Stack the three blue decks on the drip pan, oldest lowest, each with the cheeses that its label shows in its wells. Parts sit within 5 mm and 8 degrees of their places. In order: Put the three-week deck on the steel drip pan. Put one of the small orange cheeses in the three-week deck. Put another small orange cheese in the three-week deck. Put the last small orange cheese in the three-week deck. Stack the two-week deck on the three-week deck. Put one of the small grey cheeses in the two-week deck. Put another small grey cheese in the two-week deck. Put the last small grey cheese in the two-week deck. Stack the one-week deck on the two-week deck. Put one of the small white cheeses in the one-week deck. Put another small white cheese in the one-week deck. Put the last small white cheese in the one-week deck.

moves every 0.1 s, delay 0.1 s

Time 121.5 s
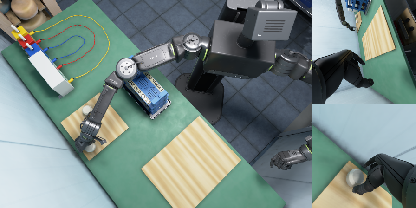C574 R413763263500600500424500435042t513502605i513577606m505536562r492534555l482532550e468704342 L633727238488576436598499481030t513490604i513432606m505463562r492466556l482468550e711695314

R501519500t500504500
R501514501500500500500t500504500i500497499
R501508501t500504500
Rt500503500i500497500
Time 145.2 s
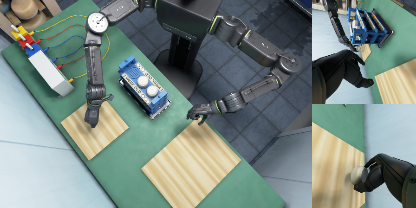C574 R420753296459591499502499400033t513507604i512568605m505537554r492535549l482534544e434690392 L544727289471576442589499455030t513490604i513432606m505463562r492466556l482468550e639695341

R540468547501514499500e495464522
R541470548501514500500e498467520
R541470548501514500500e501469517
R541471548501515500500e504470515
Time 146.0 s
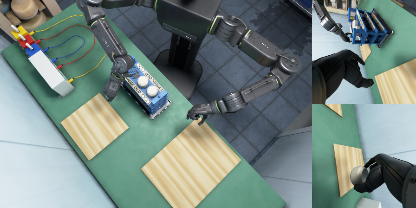C574 R447732325461591511472499404033t512507604i512568605m505538554r492535549l482535544e433667405 L544727289471576442589499455030t513490604i513432606m505463562r492466556l482468550e639695341

R541470548501515500500e543442513
R540472548501515500500e551440516
R539475546501514500500e556444519
R534485541501513500500e548459514
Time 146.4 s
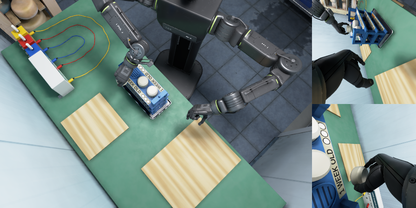C574 R461723340463591517457499410033t512507604i512568605m505538554r492535549l482535544e445650409 L544727289471576442589499455030t513490604i513432606m505463562r492466556l482468550e639695341

R527499534501511500500e535477505
R519514524501508499500e520492494
R511523514
R505526507
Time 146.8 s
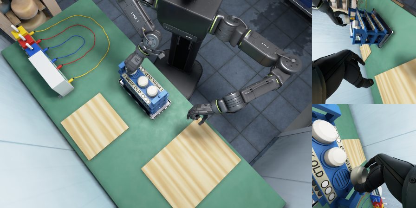C574 R471721352465591521446499416033t512507604i512568605m505538554r492535549l482535544e458640412 L544727289471576442589499455030t513490604i513432606m505463562r492466556l482468550e639695341

R502525504
R500522502
R500519502
R500514502e497510488
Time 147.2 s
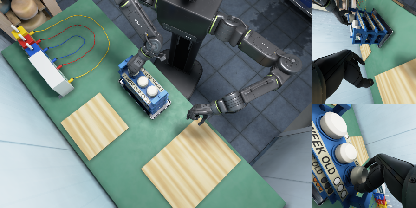C574 R473729353466591523444500417033t512507604i512568605m505538554r492535549l482535544e459642407 L544727289471576442589499455030t513490604i513432606m505463562r492466556l482468550e639695341

R500508502
hold
hold
R499501501
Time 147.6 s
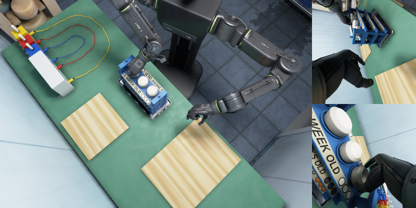C574 R473733353466591522444500417033t512507604i512568605m505538554r492535549l482535544e458644404 L544727289471576442589499455030t513490604i513432606m505463562r492466556l482468550e639695341

hold
Rt500506500i501494500r500501500
Rt500502500i500498500r500501500
R499499501t500499500i500501500r500499500
R499496501i500502500r500499500
R499490502t500498500i500502500
R500479503t500498500i500503500e508486515
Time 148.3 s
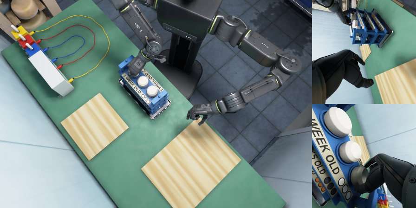C574 R473732353466591523444500417036t512506604i512570605m505538554r492534549l482535544e458644404 L544727289471576442589499455030t513490604i513432606m505463562r492466556l482468550e639695341

R500469505t500495500i500506500m500500501r500500501l500500501e511481524
R502462513t501492500i501509500m500499504r500500503
R503461523t501494500m500500505l500498505
R504468536m500500505
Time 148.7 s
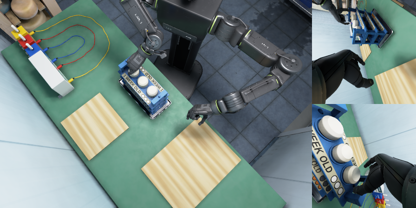C574 R473723355466592522444500417045t512500604i512578605m505537557r492534550l482535545e460639411 L544727289471576442589499455030t513490604i513432606m505463562r492466556l482468550e639695341

R505476546m500500504r500500502l500500503
R505484549l500500501
R505489546m500499502r500500502l500500501e498492535
R504492535
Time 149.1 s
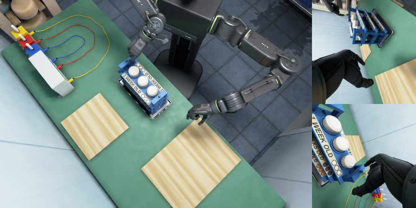C574 R475715369466592522445500417048t512498604i513580605m505537561r492534553l482533549e458635425 L544727289471576442589499455030t513490604i513432606m505463562r492466556l482468550e639695341

R503495525m500500501r499500502
Rl501500501
R500499507
Rr500500501
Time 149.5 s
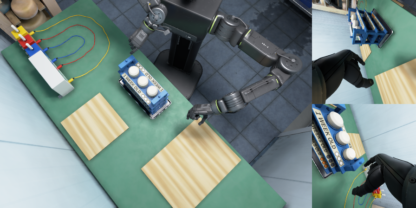C574 R476713377466592522445500417048t512498604i513580605m505537563r491534555l482533550e458633433 L544727289471576442589499455030t513490604i513432606m505463562r492466556l482468550e639695341

hold
hold
hold
hold
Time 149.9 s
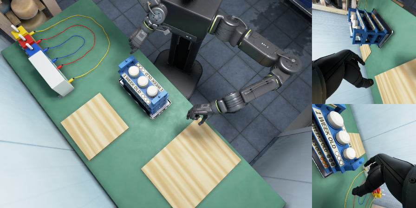C574 R476713377466591522444500417048t512498604i513580605m505537563r491534555l482533550e458633433 L544727289471576442589499455030t513490604i513432606m505463562r492466556l482468550e639695341

R499500502
hold
hold
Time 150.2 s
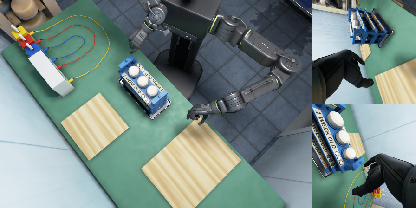C574 R476713377466591523444500417048t512498604i513580605m505537563r491534555l482533550e458633433 L544727289471576442589499455030t513490604i513432606m505463562r492466556l482468550e639695341

hold
hold
hold
R499500501
done
